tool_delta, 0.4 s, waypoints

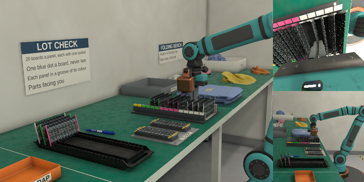R 254 335 1375, 1 100 0, 84 0 -54, 5. Camera 407, -1 20 98, 100 3 0

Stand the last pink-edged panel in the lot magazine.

R500499486500500500514
